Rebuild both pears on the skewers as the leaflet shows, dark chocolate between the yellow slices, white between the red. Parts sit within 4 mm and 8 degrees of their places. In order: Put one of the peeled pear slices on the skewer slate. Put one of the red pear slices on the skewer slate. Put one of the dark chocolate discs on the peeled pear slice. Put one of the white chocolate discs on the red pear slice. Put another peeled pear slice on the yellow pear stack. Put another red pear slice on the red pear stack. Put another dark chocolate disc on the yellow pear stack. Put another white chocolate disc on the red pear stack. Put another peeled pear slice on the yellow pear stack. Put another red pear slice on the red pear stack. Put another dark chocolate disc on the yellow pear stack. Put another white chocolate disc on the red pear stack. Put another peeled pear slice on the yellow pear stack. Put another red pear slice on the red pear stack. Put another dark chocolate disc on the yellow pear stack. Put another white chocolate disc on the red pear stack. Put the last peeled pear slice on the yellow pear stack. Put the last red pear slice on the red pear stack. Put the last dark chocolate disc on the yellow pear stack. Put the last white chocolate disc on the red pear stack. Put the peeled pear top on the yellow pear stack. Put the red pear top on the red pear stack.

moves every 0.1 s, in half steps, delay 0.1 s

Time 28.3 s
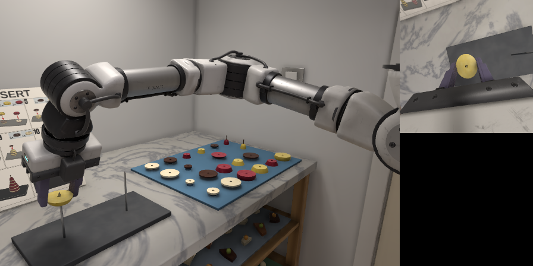C515 R435566370468590530568500573044e520510414

R500580500
R500564500
R500544500
R500524500
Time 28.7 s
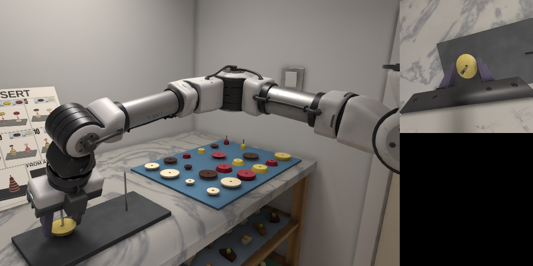C515 R435581370468590530568500573044e519517414

R500512500500500498523
hold
R500500500500500500500
hold
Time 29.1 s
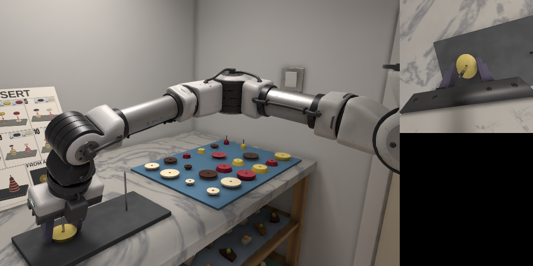C515 R435583370468590530568500573044e519519414

hold
hold
hold
hold
R500484500
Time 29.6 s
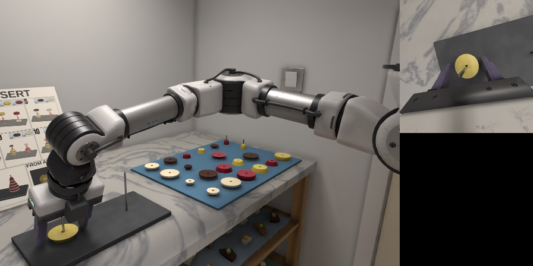C515 R435583370468590530568500573067e519519414

R500464500
R500432500
R502412500
R502400504
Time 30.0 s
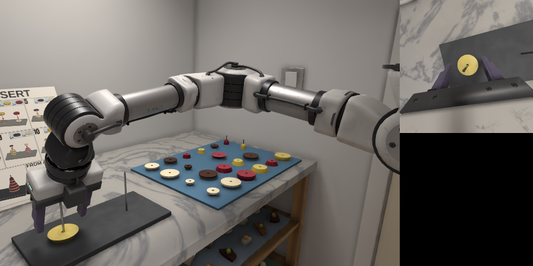C515 R435574370468590530568500573067e519516414

R509406513
R525424538
R545446564
R558468585
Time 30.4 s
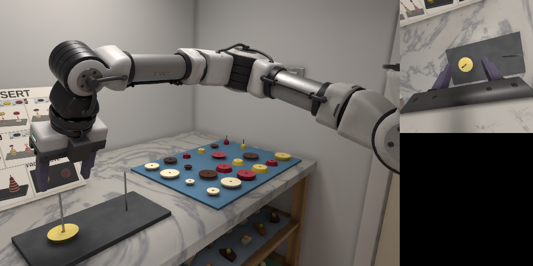C515 R438556375468590530568500573067e523506416

R563484591
R565496593
R567502594
R565506593
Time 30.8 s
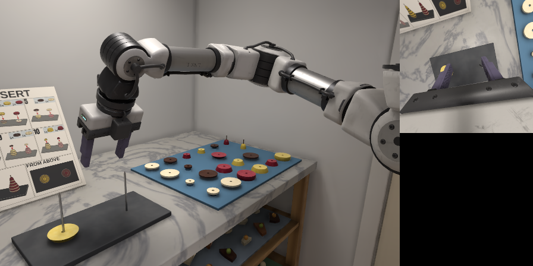C515 R451553394468590530568500573067e541504428

R565508593
R565512593
R567514594
R565516593
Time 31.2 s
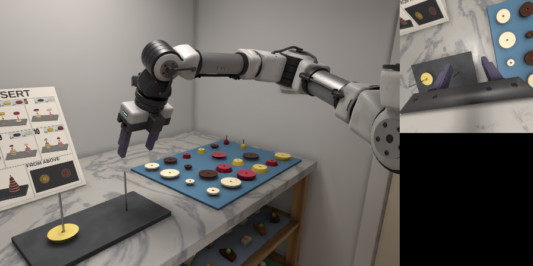C515 R464555413468590530568500573067e560506437

R565516591e595530520
R565518591e593530513
R565520591
R565520591
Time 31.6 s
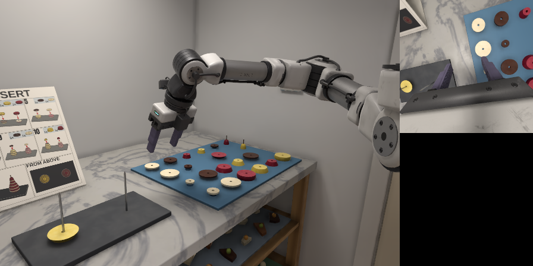C515 R477559432468590530568500573067e580511441

R565522591
R565524593
R565524591
R565526591
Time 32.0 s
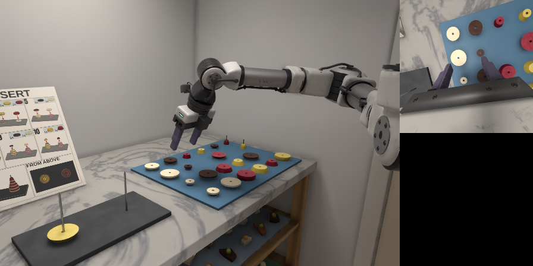C515 R490563451468590530568500573067e597516441

R563526591
R563528589500500502500
R563530589
R563532589
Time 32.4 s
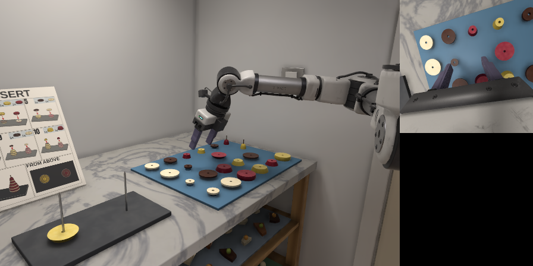C515 R503569469468590529568500573067e610521439

R561534585
R554532575
R545530562
R531526543
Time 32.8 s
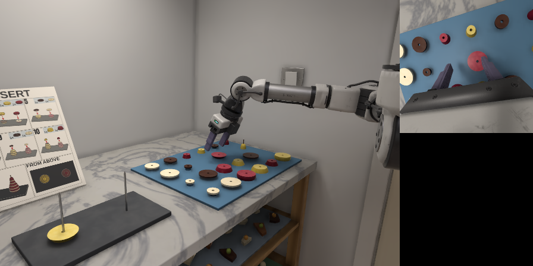C515 R515575486468590529568501573067e618527436

R518522525
R507512513
hold
hold
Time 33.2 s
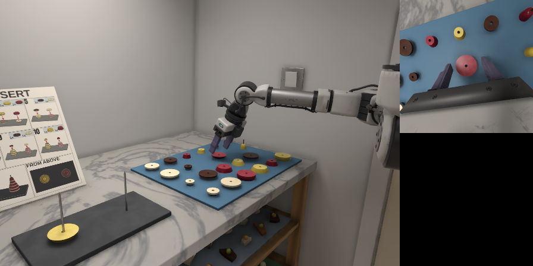C515 R518579491468590529568500573067e619529436

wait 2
R500508498
R498516496
R498524496
R498524498
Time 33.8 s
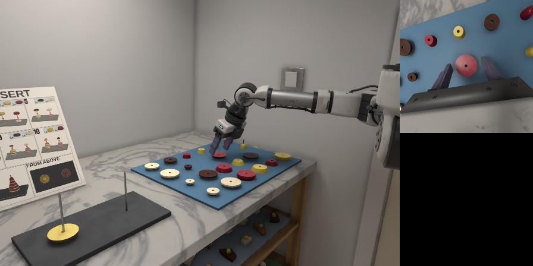C515 R518581491468590530568500573067e619530436

R498518498
R498510500
R500504500
hold
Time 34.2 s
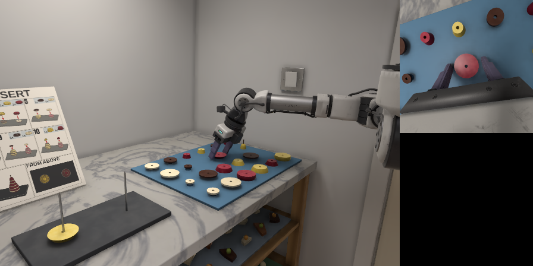C515 R518584490468590529568500573067e619532436

R500500500500500500476
hold
R500500500
hold
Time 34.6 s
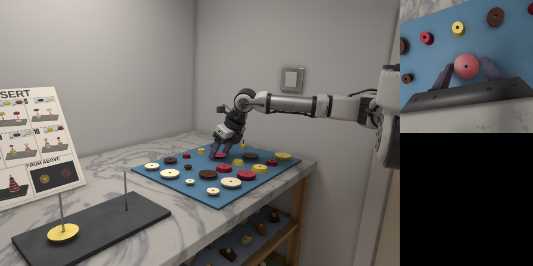C515 R518585490468590529568500573065e619532436

hold
hold
hold
hold
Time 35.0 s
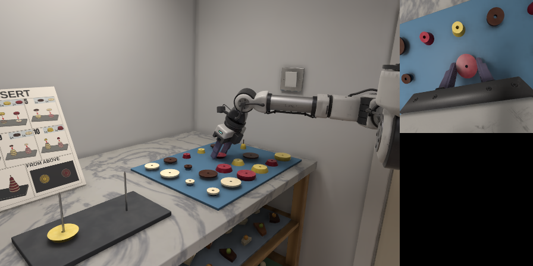C515 R518584490468590529568500573044e619532436

R495488492
R487474481
R471462458
R459458437
R448458420
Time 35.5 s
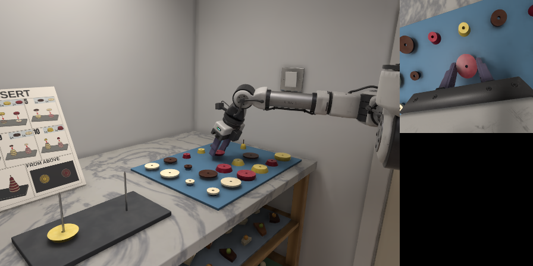C515 R515580486468590530568500573044e618529436

R444460415
R441464411
R441468409
R441470409
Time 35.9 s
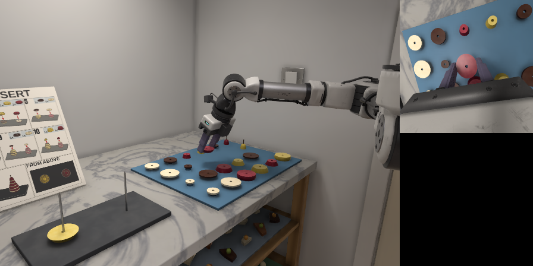C515 R504572469468590530568500573044e613524438

R441472409
R441474409
R441474407
R439474407
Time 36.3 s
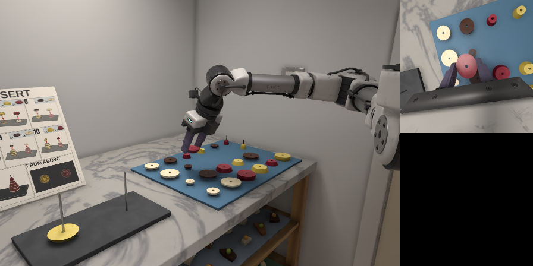C515 R493566450468590530568500573044e602518441

R439476407
R439478407e413482503
R441478407e412484499
R441480407
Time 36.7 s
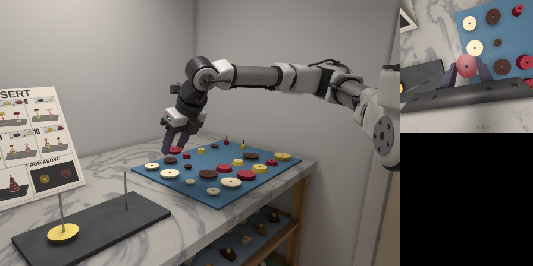C515 R481561431468590530568500573044e586513442

R441482407
R439482407
R441484409
R448490420
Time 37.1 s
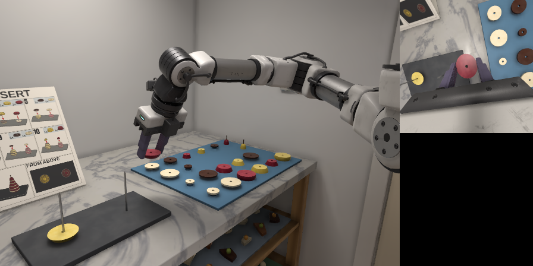C515 R469557412468590530568500573044e566509439

R457494432
R470500453
R480506468
R491506485
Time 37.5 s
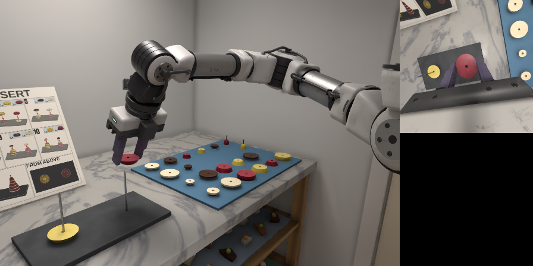C515 R460556398468590530568500573044e552507434

hold
hold
hold
R500500500500500498500
hold
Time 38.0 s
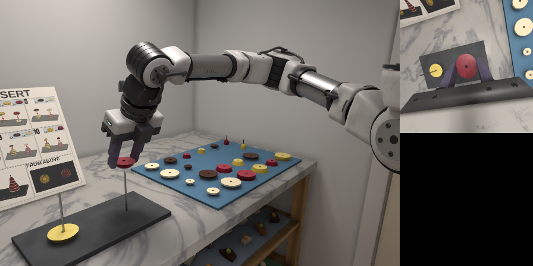C515 R459557396468590530568500573044e550507433

hold
hold
R500508500
R500518500
R500528500
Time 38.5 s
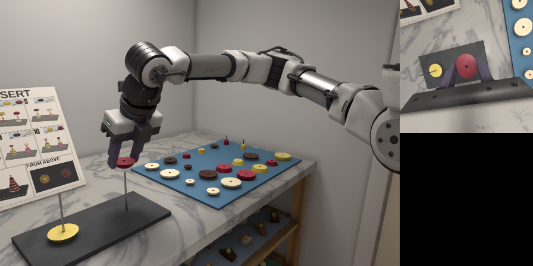C515 R459557396468590530568500573044e549507433

R500534500
R500552500
R500568500
R502580500
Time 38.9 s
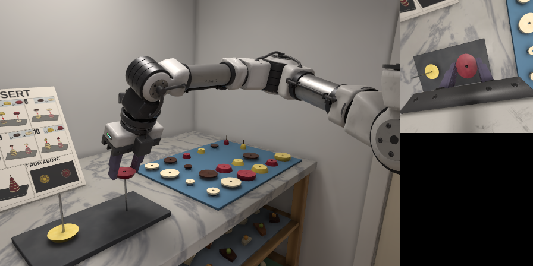C515 R459566396468590530568500573044e549512434

R502580500
R500566500
R500546500
R500524500
